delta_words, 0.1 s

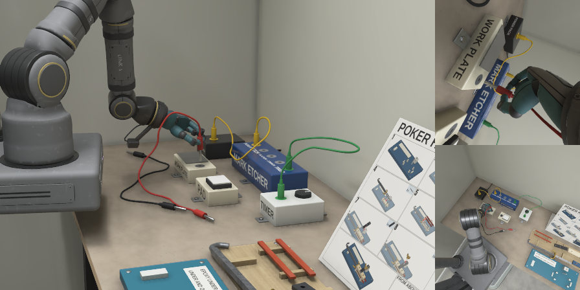R -29 464 1655, 80 49 -35, 39 1 92, 4, tips 15 27 90, 15 48 91, 6 38 53. Base. Camera 558, 0 27 96, 100 -1 0

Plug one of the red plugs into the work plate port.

R down 12 tipleft 1 close 4t501507497i501493496m500500500 B500500500
